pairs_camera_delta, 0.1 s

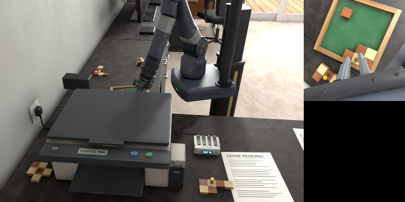R -68 -42 1491, -30 62 72, 69 -38 62, 21. Base. Camera 855, 0 -84 -54

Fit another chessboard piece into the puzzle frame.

position x=-25 y=-39 z=-3 rotation rx=+0.1 ry=-3.0 rz=-2.0 grip=+17
